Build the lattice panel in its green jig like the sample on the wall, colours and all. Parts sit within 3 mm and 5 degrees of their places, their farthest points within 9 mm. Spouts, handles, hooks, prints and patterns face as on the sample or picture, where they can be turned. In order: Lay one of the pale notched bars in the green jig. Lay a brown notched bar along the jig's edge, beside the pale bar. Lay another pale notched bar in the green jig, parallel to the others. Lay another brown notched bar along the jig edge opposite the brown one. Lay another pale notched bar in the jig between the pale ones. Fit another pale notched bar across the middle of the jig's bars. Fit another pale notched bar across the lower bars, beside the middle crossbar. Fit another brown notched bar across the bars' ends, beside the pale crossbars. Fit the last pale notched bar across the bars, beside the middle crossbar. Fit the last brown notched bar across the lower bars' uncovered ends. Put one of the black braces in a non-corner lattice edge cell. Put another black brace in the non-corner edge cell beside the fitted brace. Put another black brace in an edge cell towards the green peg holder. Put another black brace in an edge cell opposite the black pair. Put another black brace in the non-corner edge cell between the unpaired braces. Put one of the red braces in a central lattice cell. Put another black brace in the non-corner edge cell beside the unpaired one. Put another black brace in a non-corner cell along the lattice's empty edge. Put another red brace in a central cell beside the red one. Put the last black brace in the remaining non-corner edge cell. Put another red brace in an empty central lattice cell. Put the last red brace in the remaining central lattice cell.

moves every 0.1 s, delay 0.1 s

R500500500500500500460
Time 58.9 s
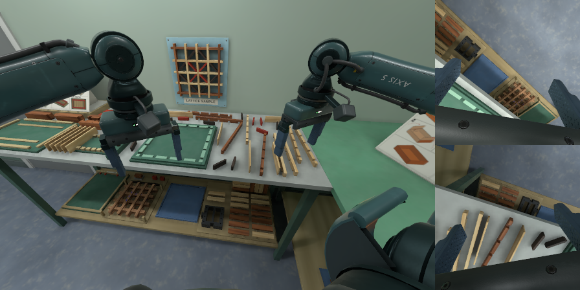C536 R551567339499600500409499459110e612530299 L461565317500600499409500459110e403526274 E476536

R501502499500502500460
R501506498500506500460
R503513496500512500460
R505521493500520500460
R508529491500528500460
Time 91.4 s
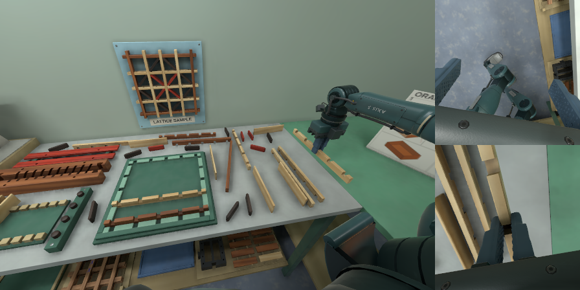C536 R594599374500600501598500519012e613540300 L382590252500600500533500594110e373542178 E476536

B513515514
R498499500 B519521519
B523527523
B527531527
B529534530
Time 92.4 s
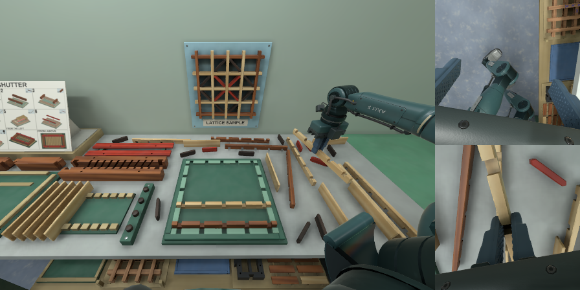C536 R594599374500600501598500519012e613540300 L382591252500600500533500594110e373542178 E476536

B526531528
B523527524
B519522520
B514516515
B509510509
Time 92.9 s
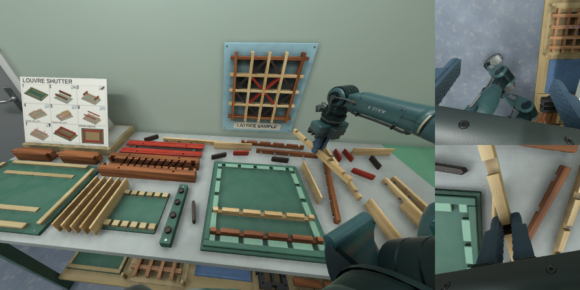C536 R594599373500600501598500519012e615540299 L382591252500600500533500594110e374542178 E476536

hold
hold
hold
hold
hold
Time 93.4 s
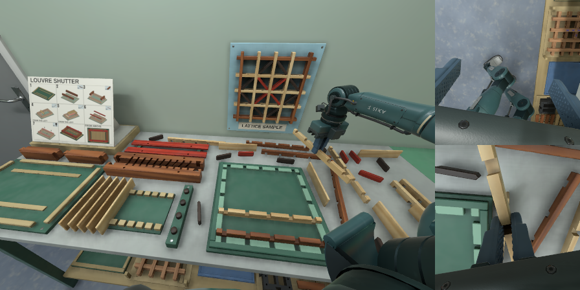C536 R594599374500600501598500519012e613540300 L382590252500600500533500594110e373542178 E476536

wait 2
E497500
E479501
E450503
E421505
E408506
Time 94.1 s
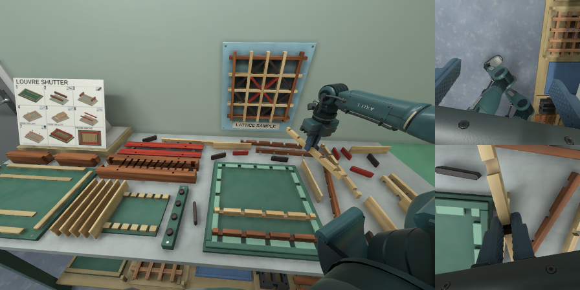C536 R584599380500600501597500526012e608540308 L380590244500600500526500596110e377542169 E472536

E418506
E446504
hold
hold
hold
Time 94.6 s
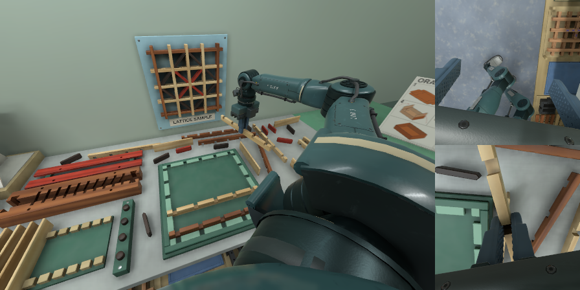C538 R523598401499600501580500559012e571539342 L383590200500600500489500599110e407541130 E450538

hold
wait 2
R496501495500496500500
R489502488500490500500
R479504476500480500500
R470505466500472500500
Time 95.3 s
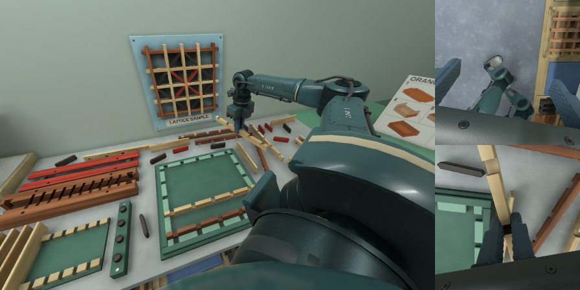C538 R520598399499600501576500565012e571539343 L383590200500600500489500599110e407541129 E450538

R461506456500464500500
R456507451499458500500
R453509448499456500500
R454508448499456501500
R458507453500460501500e478491510
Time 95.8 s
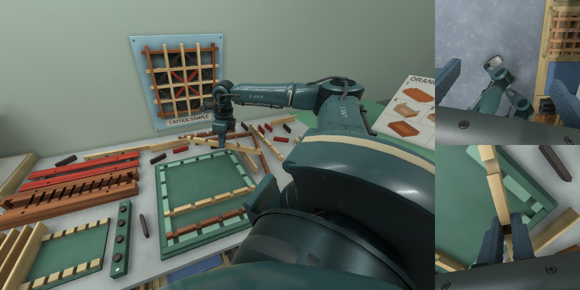C538 R500602377500600501522500598012e568539344 L383590200500600500489500599110e407541129 E450538

R465506460500466500500
R475504472500476500500
R485503482499486500500
R493501492499494501500
hold
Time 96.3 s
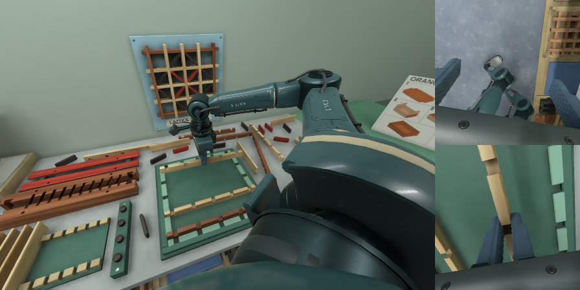C538 R484605359499600500469500595012e558536349 L383590200500600500489500599110e407541129 E450538

R500500500500500500500
hold
R500501501
R500504501
R499509501
R499517501
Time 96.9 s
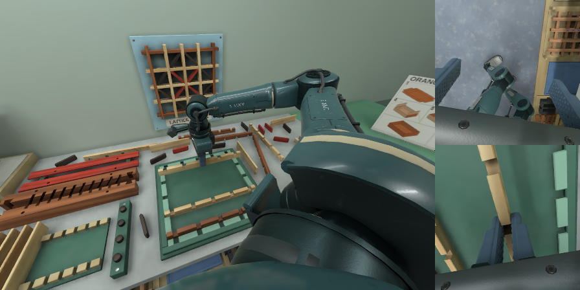C538 R484606358499600500467500595012e557536349 L383590200500600500489500599110e407541129 E450538

R499523501
R500524501
R500520500
R500515500
R500510500500500500500
